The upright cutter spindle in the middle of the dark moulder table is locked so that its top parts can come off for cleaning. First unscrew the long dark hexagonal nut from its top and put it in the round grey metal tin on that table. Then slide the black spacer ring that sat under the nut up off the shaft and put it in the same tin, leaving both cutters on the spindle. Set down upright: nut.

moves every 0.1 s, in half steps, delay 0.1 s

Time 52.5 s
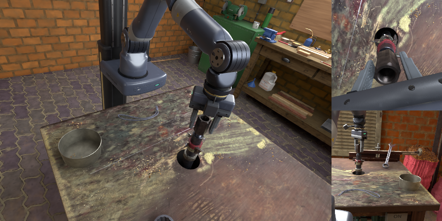C539 R539593346500600500595500468050e500511417

R498498501500612500500
R498498501500610500500
R498498501500610500500
R498500501500604500500
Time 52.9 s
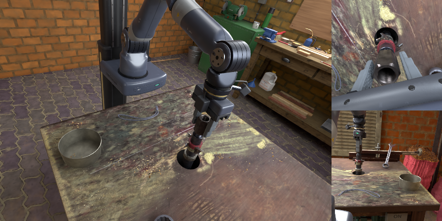C539 R539592346500600500529500404050e501511417

R498500501500594500500
R498498501500572500500
R498498501500534500500
hold
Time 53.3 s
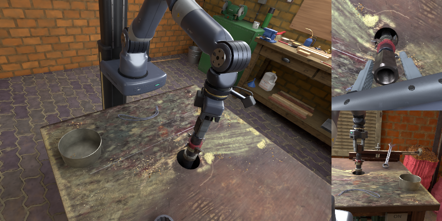C539 R539593346499600500480500402050e501511417

hold
R498498501499498498460
R499498503499498498460
R499498503500500500460
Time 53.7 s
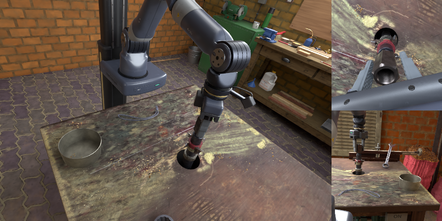C539 R539593346500600499479499402046e501511417

R498498501500500500460
hold
hold
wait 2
R497498499500464500500
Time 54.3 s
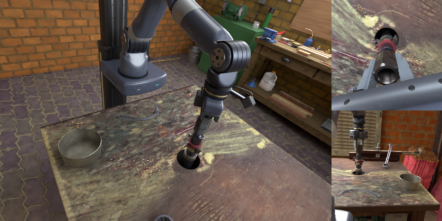C539 R539593346500600500479500402035e501511417

R497498499500426500500
R497498499500404500500
R497498499499394498500
R497498499499390498500
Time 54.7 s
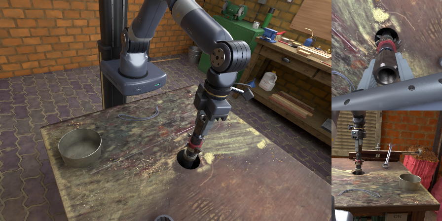C539 R539593346500600500533500406035e501511417

R498498501499386498500
R498498501499386498500
R498498501499390498500
R497498499499388498500
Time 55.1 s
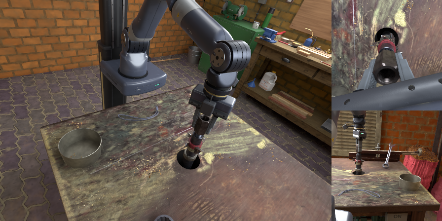C539 R539592346500600500592500461035e501511417

R497498499499388498500
R497498499499390498500
R498498501499388498500
R498498501499390498500
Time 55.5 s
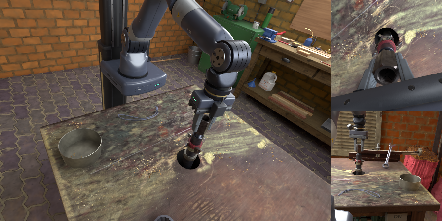C539 R539592346500600500586500552035e501511417

R498498501499390498500
R498498501501390497500
R498498501501388497500
R498498501501388497500
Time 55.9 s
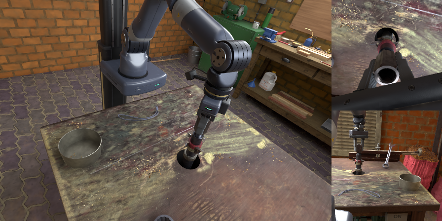C539 R539592346499600500530500595035e501511417

R498498501502388499500
R498498501502388499500
R498498501502390499500
R498498501502390499500
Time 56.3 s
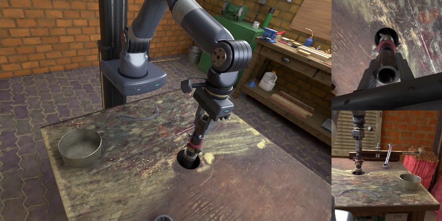C539 R539592346499600500440499580035e501511417

R498498501502390499500
R497498499500390500500
R497498499500392500500
R497498499500400500500
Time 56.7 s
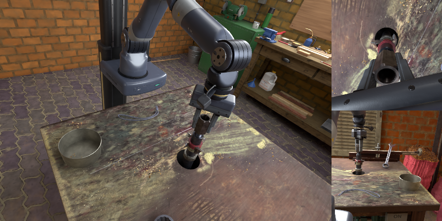C539 R539592346499600500401499510035e501511417

R497498499500414500500
R498498501500450500500
R498498501500482500500
hold
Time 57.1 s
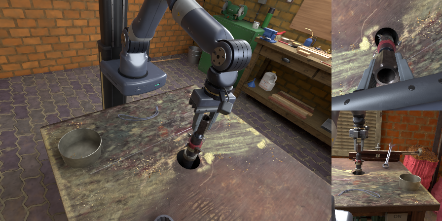C539 R539592346499600500405499470035e501510417

hold
R497498499500500500515
hold
hold
hold
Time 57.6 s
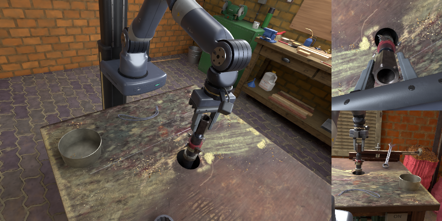C539 R539592346499600500405499470050e501511417

R499498503500520500500
R499498503500554500500
R498500501500584500500
R498500501500600500500
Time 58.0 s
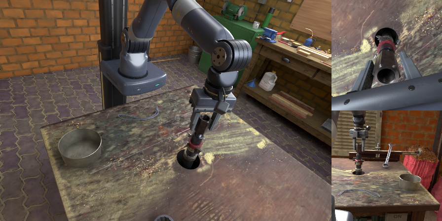C539 R539592346499600500401499488050e501511417

R498498501500608500500
R499498503502610499500
R498498501502612499500
R498498501500610500500
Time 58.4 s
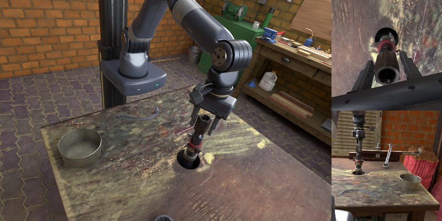C539 R539592346500600501429499570050e501511417

R498498501500610500500
R499498503500610500500
R498500501500612500500
R498500501500610500500
